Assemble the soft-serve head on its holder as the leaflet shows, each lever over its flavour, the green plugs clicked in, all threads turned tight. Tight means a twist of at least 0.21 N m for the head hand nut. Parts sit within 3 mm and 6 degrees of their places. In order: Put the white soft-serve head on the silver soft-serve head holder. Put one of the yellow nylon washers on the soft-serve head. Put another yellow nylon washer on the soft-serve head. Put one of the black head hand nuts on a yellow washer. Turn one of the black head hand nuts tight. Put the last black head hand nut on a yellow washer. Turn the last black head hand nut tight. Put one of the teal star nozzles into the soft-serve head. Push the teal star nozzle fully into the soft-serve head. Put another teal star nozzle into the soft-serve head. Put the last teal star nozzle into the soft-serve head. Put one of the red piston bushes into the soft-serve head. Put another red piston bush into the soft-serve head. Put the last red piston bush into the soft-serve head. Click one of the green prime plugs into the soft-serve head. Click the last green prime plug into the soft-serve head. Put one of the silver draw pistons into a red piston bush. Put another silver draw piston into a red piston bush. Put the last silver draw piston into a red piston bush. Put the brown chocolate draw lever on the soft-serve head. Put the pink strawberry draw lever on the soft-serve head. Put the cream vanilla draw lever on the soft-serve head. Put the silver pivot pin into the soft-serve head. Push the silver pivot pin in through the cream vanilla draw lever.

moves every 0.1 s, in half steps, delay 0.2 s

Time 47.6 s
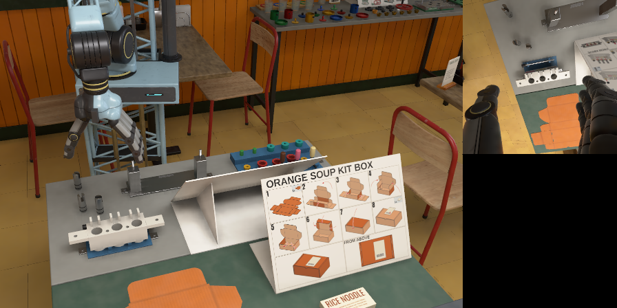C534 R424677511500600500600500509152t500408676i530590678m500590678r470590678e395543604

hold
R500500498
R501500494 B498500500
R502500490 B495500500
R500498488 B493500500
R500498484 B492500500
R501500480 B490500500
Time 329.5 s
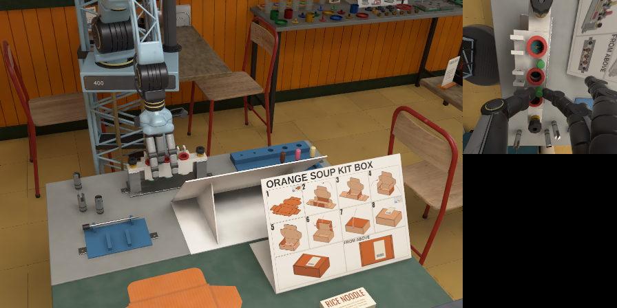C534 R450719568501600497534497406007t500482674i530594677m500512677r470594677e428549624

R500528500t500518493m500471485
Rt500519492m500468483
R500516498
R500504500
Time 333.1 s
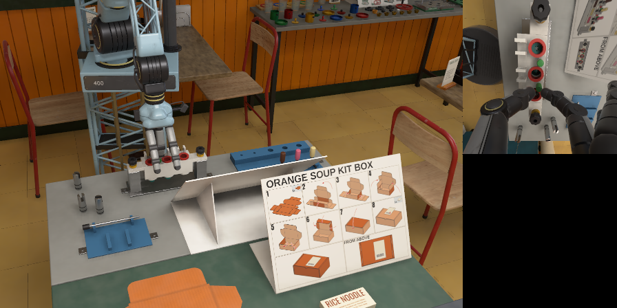C534 R450713568501600497534496406006t500480676i530624657m500510678r470624657e426546629

Rt500505500
Rt500505500
Rt500505500
R500504500t500505500
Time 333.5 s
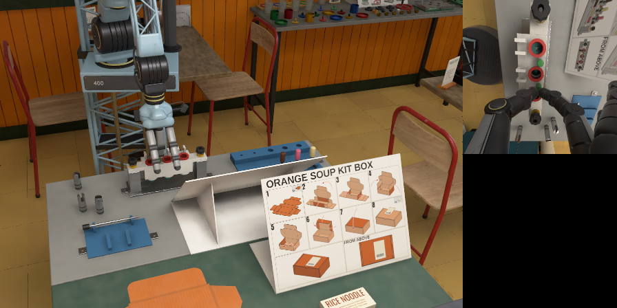C534 R450713568501600497534497406000t500486676i530624657m500507678r470624657e426546629

R500510500t500502499m500497498
R500512500t500507497i500496503m500489495r500496503
R500516502t500515492i500493506m500476487r500493506
R500518502t500523488i500492506m500464479r500492506
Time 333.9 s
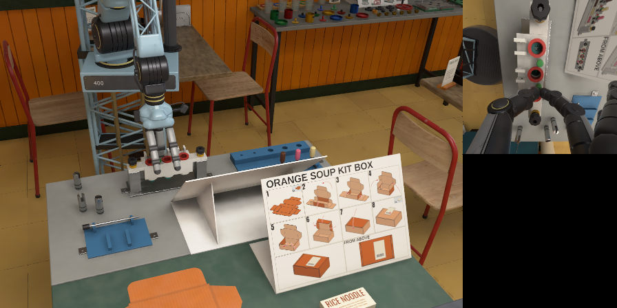C534 R450714568501600497534496406000t500488676i530623658m500507678r470623658e426546628

R500522502t500523488i500492506m500463478r500492506
R500520500i500492506r500492506
R500522500i500492505r500492505
Ri500492505r500492505
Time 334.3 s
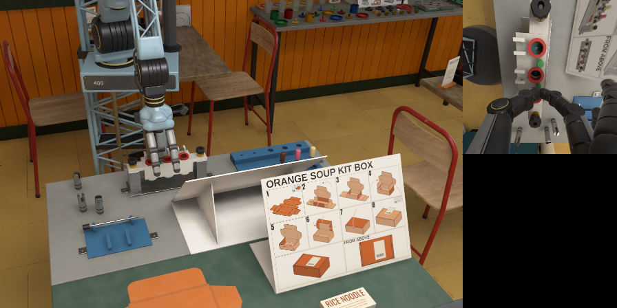C534 R450715568501600497534496406000t500490674i530614665m500506677r470614665e427547627

R500500498i500492505r500492505
R500500500i500492505r500492505
R500504502i500492505r500492505
Ri500492504r500491504
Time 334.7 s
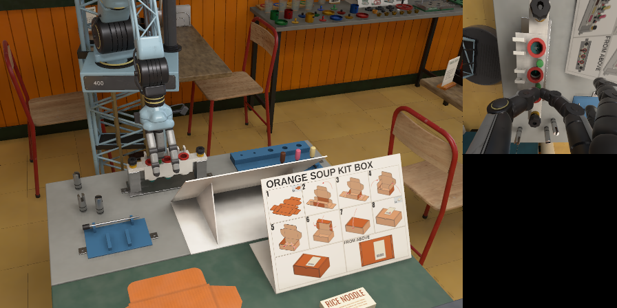C534 R450715568501600497534497406000t500490675i530604672m500506677r470604672e426547627

Rr500494503
Rr500496502
Ri500498501
R500502502t500515492i500505498m500474485r500506497
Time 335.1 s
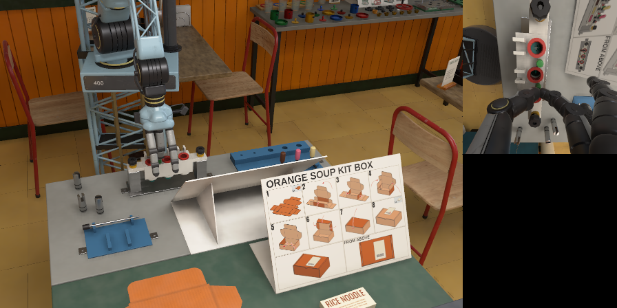C534 R450715568501600497534497406000t500490675i530596676m500506677r470596676e426547627

R500500502t500507497i500517490m500489494r500517491
Rt500496501i500522486m500506500r500521488
Rt500491501i500520486m500511501r500518488
Rt500488501i500514490m500513501r500511491
Rt500489501i500508493r500508493
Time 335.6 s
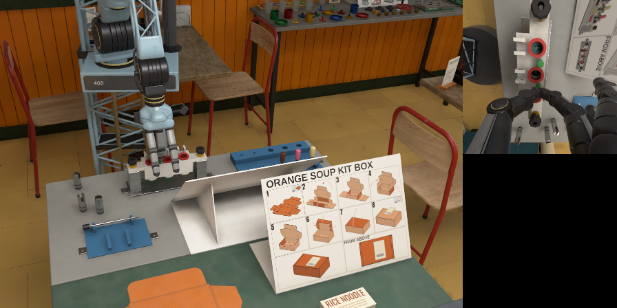C534 R450715569501600497534497406000t500488675i530614666m500509677r470613667e426547627

Rt500494500r500507494
hold
Rr500502498
R500500500i500501500
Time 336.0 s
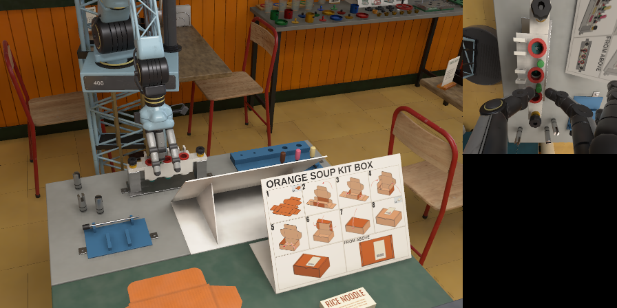C534 R450715569501600497534497406020t500477676i530624657m500520678r470624657e426547627

R500508502
R500516502
R500518502
R500516502
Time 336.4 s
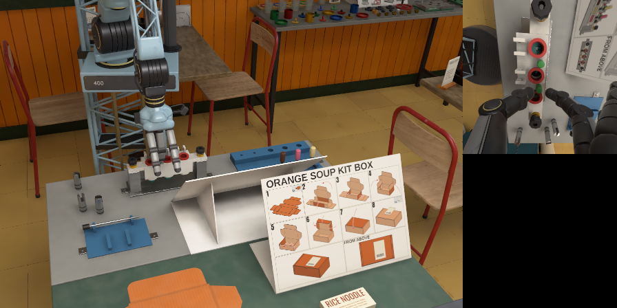C534 R450717569501600497534497406020t500477676i530625656m500521678r470625657e427547626

hold
hold
Rm500498500
Rt500504501m500495500
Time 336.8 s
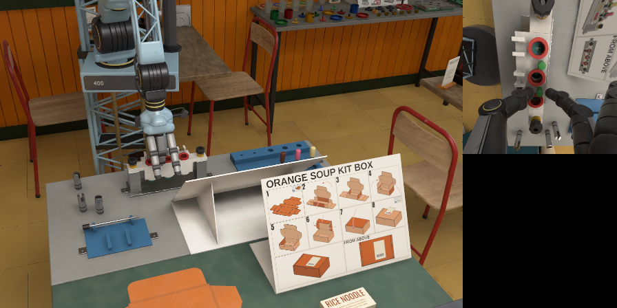C534 R450719569501600497534497406020t500477675i530625657m500521678r470625657e428548625

Rm500494500
Rt500504500m500494500
Rt500506500m500494500
Rt500506500m500499500
Rt500504498m500493497r500499501
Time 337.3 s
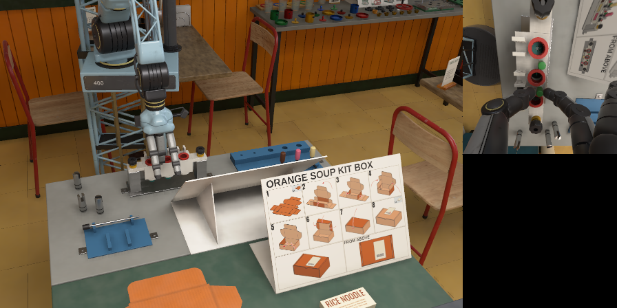C534 R450719569501600497534497406012t500480676i530625657m500515679r470625657e428548625

Rt500511495i500497503m500480491r500495505
Rt500519491i500493506m500468483r500493506
Rt500521490i500491508m500465481r500493506
Rt500522490i500492506r500492506
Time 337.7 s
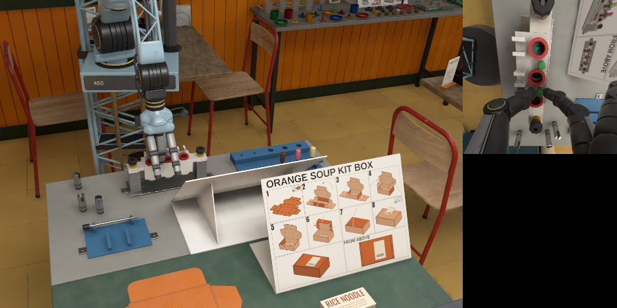C534 R450719569501600497534497406008t500482676i530624658m500514678r470623659e428548625

Ri500492506r500492506
Rt500520491i500493505m500468483r500492506
Rt500514494i500496503m500476489r500492505
Rt500509496i500498501m500483493r500492505
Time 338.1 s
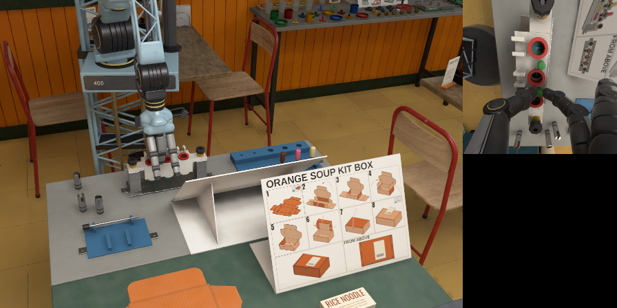C534 R450719569501600497534497406007t500483676i530610669m500513678r470613666e428548625

Rr500492505
Ri500501499r500492504
R500498502t500510496i500498501r500495503
R500494502
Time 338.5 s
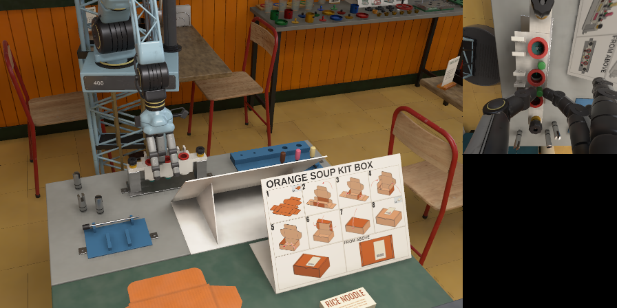C534 R450719569501600497534496406008t500482676i530606671m500514678r470604673e428548625

Rt500511496i500496502m500481492r500497501
Rt500514494m500478489r500499500
Rt500516493i500497501m500474487r500499500
Rt500518492i500497502m500471485r500497501
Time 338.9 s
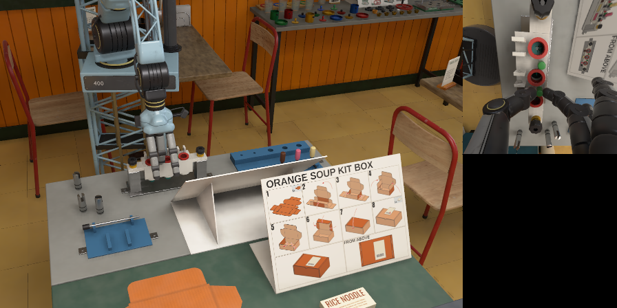C534 R450718569501600497534496406008t500482676i530602673m500514678r470598675e428548625

Rt500520491i500496502m500468483
Rt500522490m500466481
R500500500i500499500
Ri500499500
Ri500498501
hold
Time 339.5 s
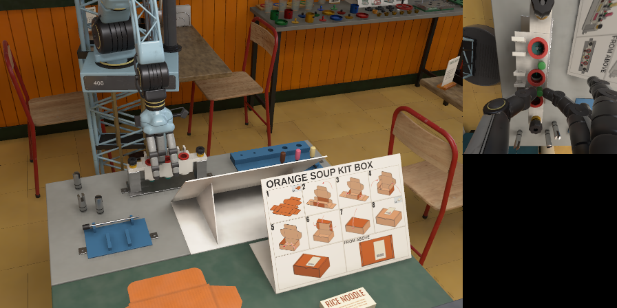C534 R450719569501600497534496406007t500483676i530598675m500513678r470595676e428548625

Rt500517492i500498501m500472486
Rt500507498i500500499m500489496
Rt500499500i500501499m500500501
Ri500502499m500501500
hold
Rt500499499m500500499
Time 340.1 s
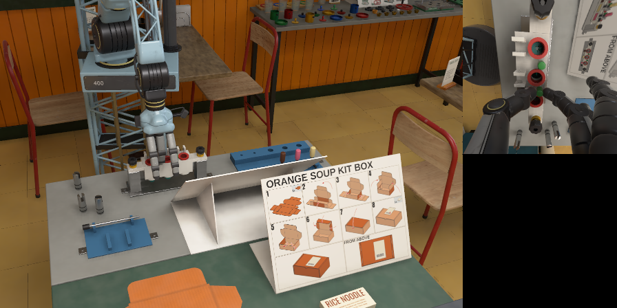C534 R450718569501600497534496406011t500481676i530597675m500516679r470595676e428548625

Rt500498499m500502499
Rt500495499i500508496m500506499r500508496
Rt500495500i500516491m500506499r500518490
Rt500497501i500518489m500504500r500520488
R500496500t500500501i500515489m500501501r500518488
R498476500i500512491m500499500r500513490
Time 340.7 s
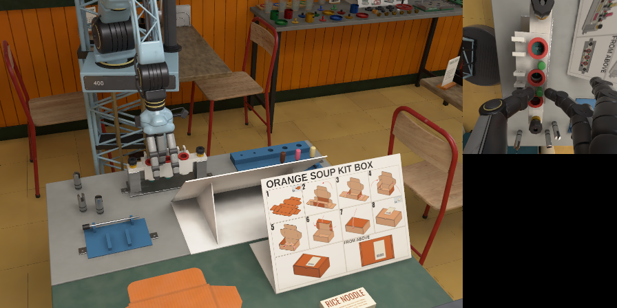C534 R450719569501600497534497406021t500477675i530609669m500521678r470607670e428548625

R494454499500502500500t500498500i500508493m500502500r500509493
R474444488500512498500t500495500i500505496m500504500
R454446473502524498500i500503498r500503498
R437468460502532500500t500497500
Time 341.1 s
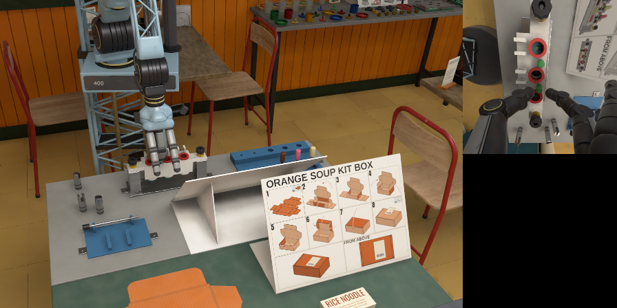C534 R449712569502600496533496406023t500476676i530622659m500522678r470623658e424545631

R433492459502536500500
R431506459502538500500i500501499
R429506459502538500500
R429506459502536500500r500502498
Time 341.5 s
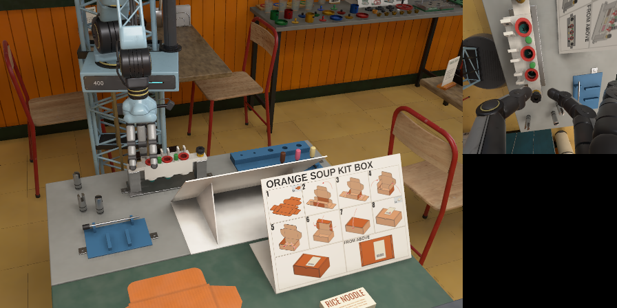C534 R436707561502600498509497400030t500472676i530623659m500525678r470623658e419544629

R431506459502536500500
R432506457500536500500
R429506459500536500500
R429504459500536500500
